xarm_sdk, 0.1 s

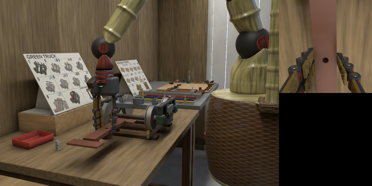R 512 299 96, -1 0 -100, -100 0 1, 43. Base. Camera 62 1103 364, 37 -92 -16, -93 -37 -1
arm.set_servo_cartesian([511.7, 299.1, 95.9, 179.5, 0.1, -89.7])
arm.set_gripper_position(275)
base.move(0.0, 0.0, 0.0)

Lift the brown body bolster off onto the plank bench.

arm.set_servo_cartesian([511.8, 300.1, 57.6, 179.7, 0.2, -90.1])
arm.set_gripper_position(216)
base.move(0.0, -0.1, 0.0)
